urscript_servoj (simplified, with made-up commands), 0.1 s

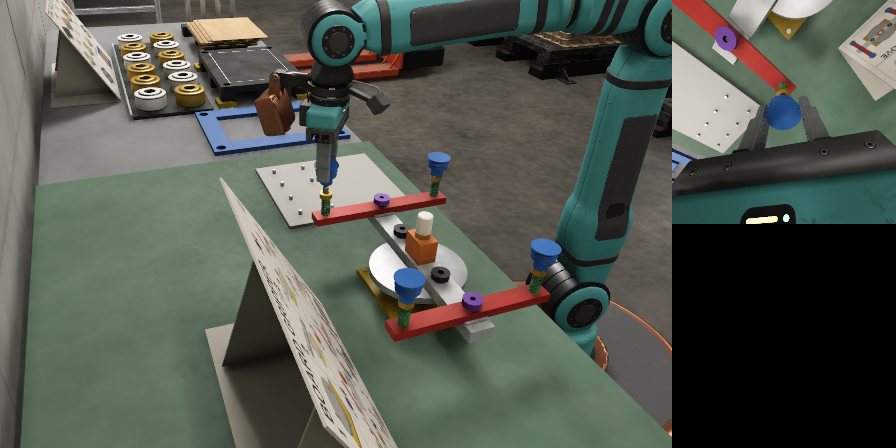R joints 10 -4 101 0 83 25, 608 -92 179, 0 0 -100, 57 82 0, 39. Base. Camera 942 716 632, -34 -77 -54, -92 38 4
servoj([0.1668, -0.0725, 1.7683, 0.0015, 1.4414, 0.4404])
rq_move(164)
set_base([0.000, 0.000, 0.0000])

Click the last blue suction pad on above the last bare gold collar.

servoj([0.1665, -0.0722, 1.7696, 0.0015, 1.4404, 0.4406])
rq_move(188)
set_base([0.000, 0.000, -0.0001])
